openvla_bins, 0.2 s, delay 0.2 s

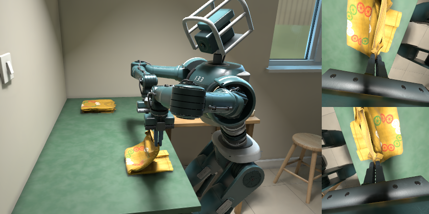R -49 93 1204, 1 99 16, -98 4 -18, 4. L -11 142 1065, -4 91 40, 98 -4 19, 5. Base. Camera 616, 3 -94 -33

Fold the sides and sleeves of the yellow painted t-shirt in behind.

128 128 128 128 128 128 9 128 128 128 128 128 128 11 128 128 128
